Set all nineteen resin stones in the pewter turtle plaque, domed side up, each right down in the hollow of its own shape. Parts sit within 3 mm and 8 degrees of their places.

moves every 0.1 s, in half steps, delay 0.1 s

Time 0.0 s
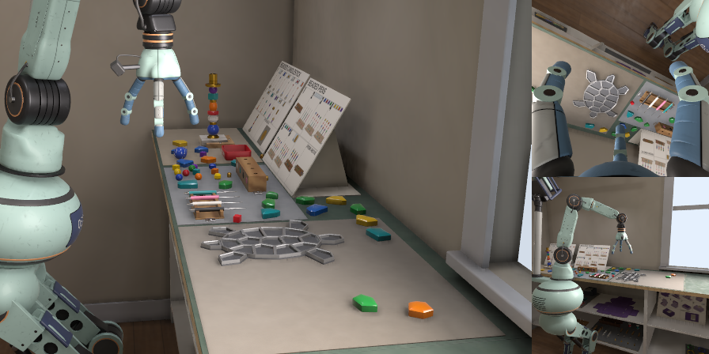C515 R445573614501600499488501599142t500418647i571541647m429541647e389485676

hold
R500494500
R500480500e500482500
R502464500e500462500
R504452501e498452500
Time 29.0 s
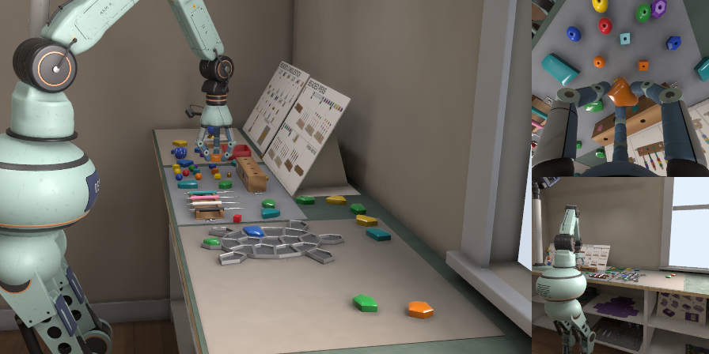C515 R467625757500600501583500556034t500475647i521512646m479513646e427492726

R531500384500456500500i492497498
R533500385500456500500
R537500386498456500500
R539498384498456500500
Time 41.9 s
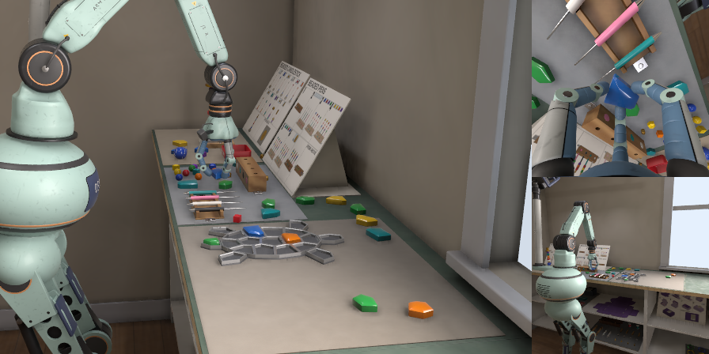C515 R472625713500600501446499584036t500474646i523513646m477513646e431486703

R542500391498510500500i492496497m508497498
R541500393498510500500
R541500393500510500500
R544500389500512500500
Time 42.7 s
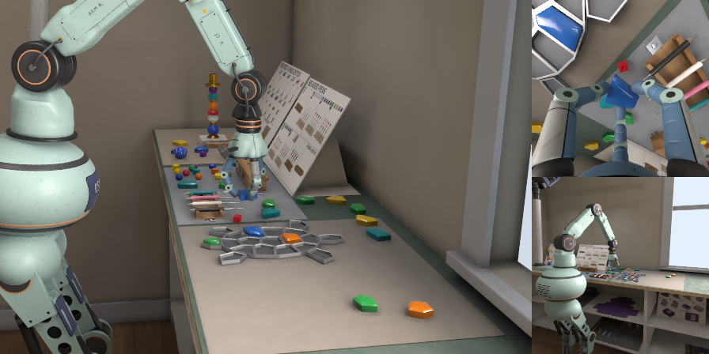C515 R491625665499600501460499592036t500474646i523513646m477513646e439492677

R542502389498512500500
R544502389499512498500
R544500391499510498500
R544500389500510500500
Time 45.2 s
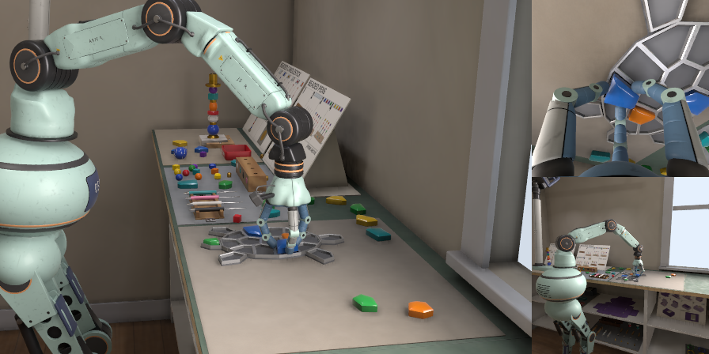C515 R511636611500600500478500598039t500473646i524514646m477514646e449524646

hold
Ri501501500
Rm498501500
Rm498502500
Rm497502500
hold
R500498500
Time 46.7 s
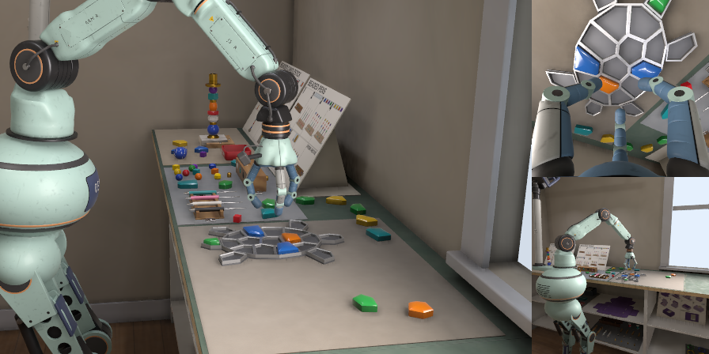C515 R504619632501600499479501598060t500462646i533519646m467519646e443503658

R462500618501504502500
R462500620
R462500620500502500500
R462498618500502500500
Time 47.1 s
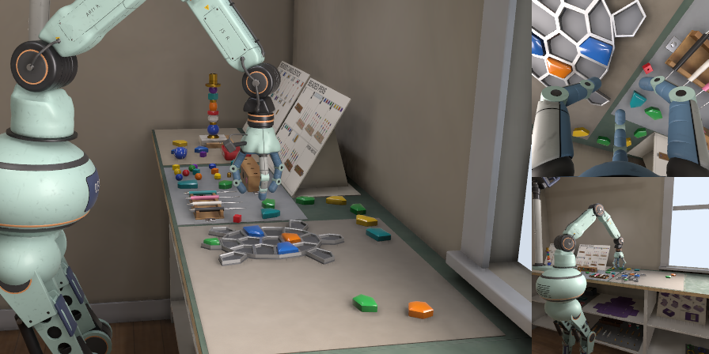C515 R496619657500600500481500598062t500461646i534519646m466519646e439493671

R463500616
R463500616501502502500
R463500616502504500500
R463500616
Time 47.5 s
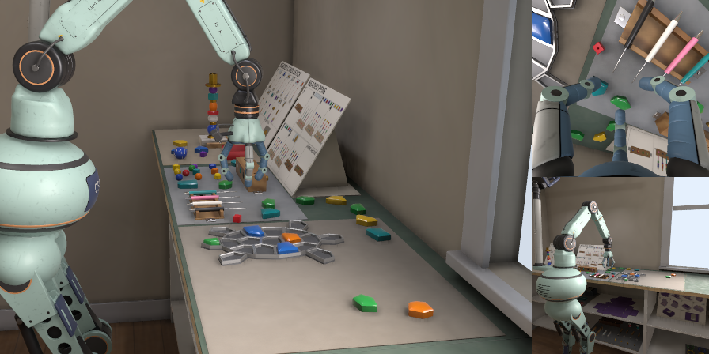C515 R488619683500600499483501599062t500461646i534519646m466519646e435488684

R463500616502502500500
R465500615
R463500616501502502500
R463500616500504502500
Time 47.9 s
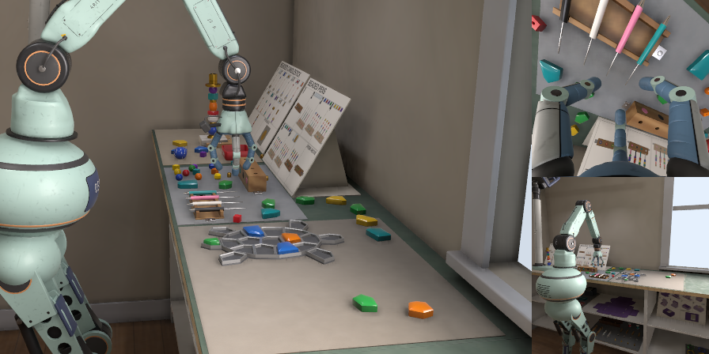C515 R480619709500600500485500599062t500461646i534519646m466519646e431485697

R463500616
R462500618502502500500
R463500616502502500500
R463500614502502500500
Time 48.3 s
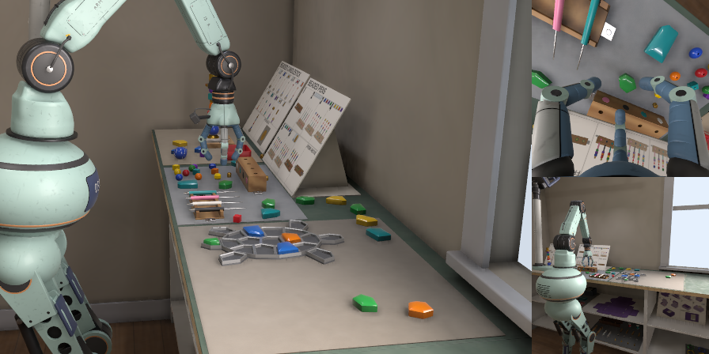C515 R471619735500600499487501599062t500461646i534519646m466519646e428485710

R463500616502502500500
R463500616502502500500
R463500614502502500500
R463500614502504500500
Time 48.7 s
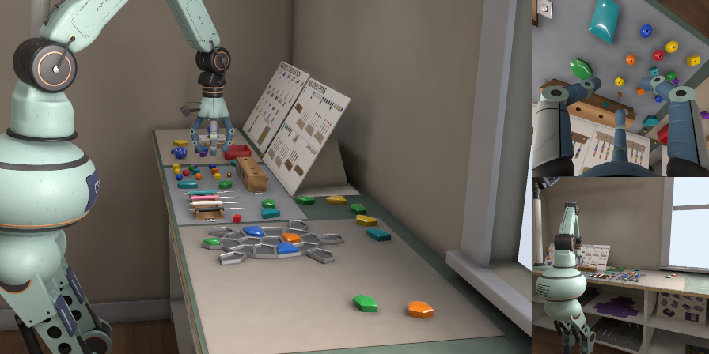C515 R463619760500600499489501599062t500461646i534519646m466519646e423487723

R460500618
R460500618500502500500
R461500616
R459502615502502500500
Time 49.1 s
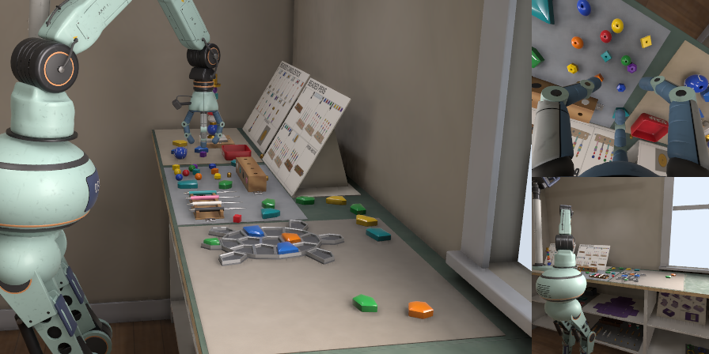C515 R454619786500600499491501600062t500461646i534519646m466519646e419493736

R459500614502504500500
R458500617
R457502615
R455504614502502500500
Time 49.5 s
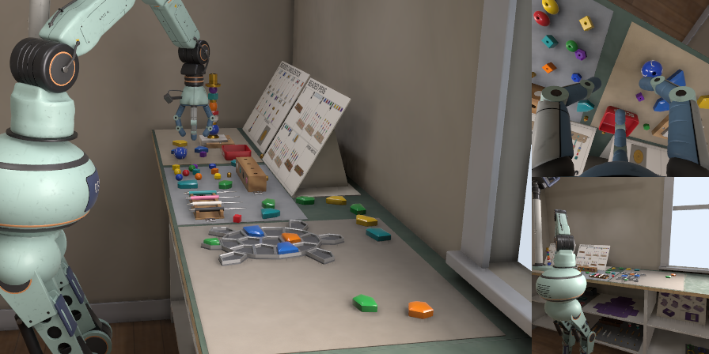C515 R445619811500600499493501600062t500461646i534519646m466519646e413501749

R455512614
R456524609502502499500
R461542591502502499500
R468552568502502500500
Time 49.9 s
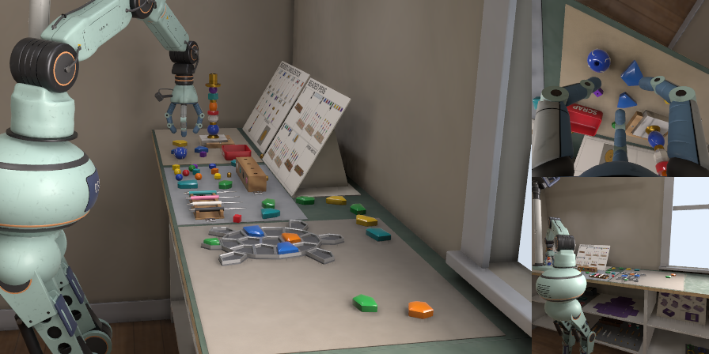C515 R435623835500600499494501600062t500461646i534519646m466519646e407517763

R482544541
R494526515
R500510502
R500504500
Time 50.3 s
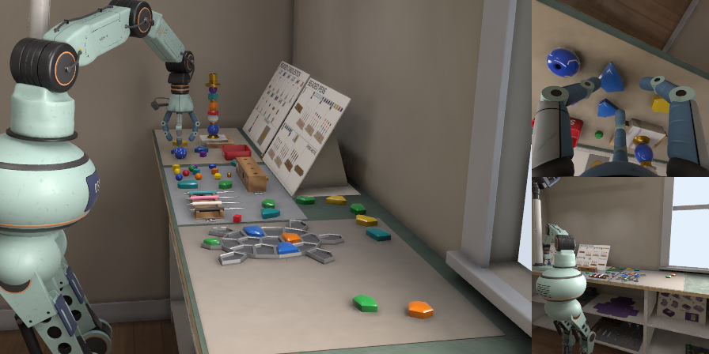C515 R432631842500600500495500600062t500461646i534519646m466519646e405530769

hold
hold
hold
R494500492500504500500
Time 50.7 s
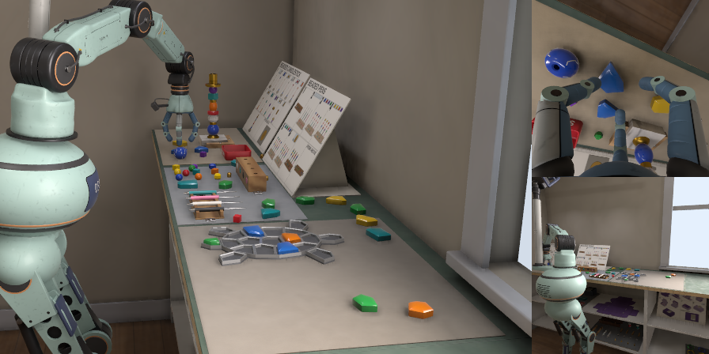C515 R432631842500600500495500600062t500461646i534519646m466519646e405530769

R484502482500510500500
R469502466500518500500
R460504453498522500500
R467504459498518500500
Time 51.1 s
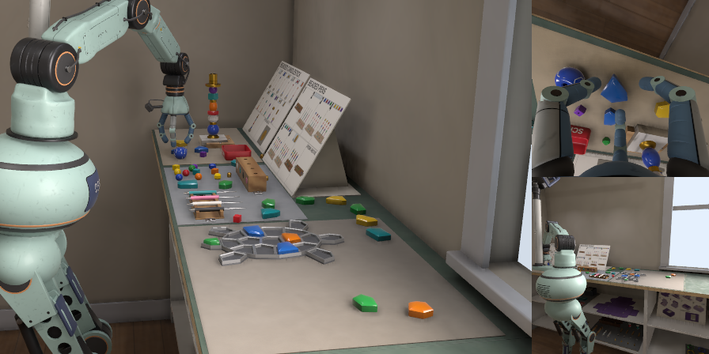C515 R427632837500600500505500600062t500461646i534519646m466519646e404524767

R478504474500512500500
R490510489500506500500
R497516497
R500518500
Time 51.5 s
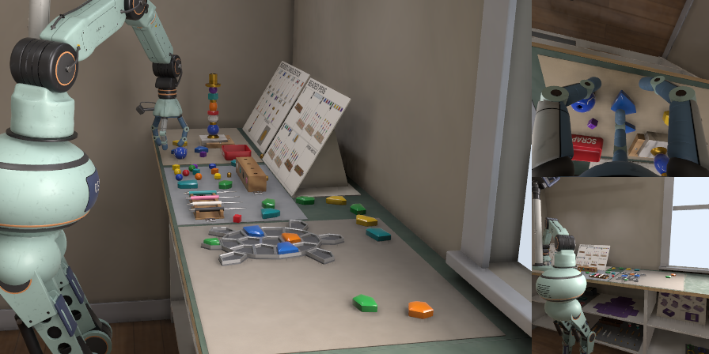C515 R423633832500600500513500599062t500461646i534519646m466519646e402518766

R501516502
R499510506
R496510509m499502501
R495510519
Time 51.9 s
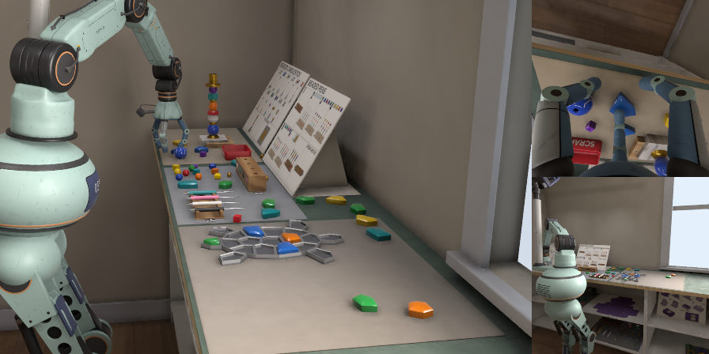C515 R423635833501600501513499599061t500461646i534519646m466517645e402520766

R493508527m499505502
R494508525
R496508517m498506502
R498502510m498507502
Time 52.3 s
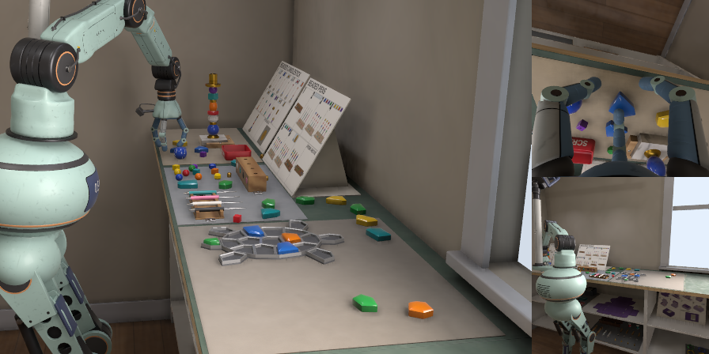C515 R422635838501600500513499599061t500461646i534519646m467516645e401523768

R500494502m498508503
R500484500
R500478500m499502501
R500484500m501497499
